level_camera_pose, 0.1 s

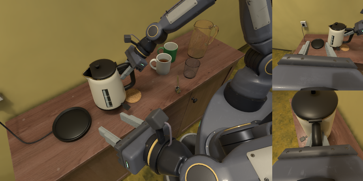R -89 498 504, -67 69 -25, -34 0 94, 24. L -70 348 182, -73 33 60, 68 22 70, 55. Camera 1498, -4 77 63, 100 5 0
R478624376433569475466500594024 L483587295427533560568522570055

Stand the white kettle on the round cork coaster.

R488623381430568478471501596000 L479596301428541556567517572055
